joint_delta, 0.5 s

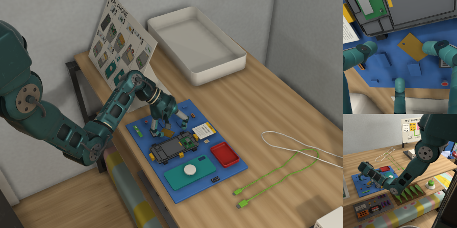R joints -1 17 88 -44 -84 -100, 543 -82 36, 24 -8 -97, -18 98 -12, 76, tips 0 -46 152, 40 23 152, -40 23 152. Torso joints 697. Base. Camera -262 -603 1041, 60 38 -70, 49 -87 -5

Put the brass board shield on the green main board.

R495505500499494500501t500500500i500500500m500500500
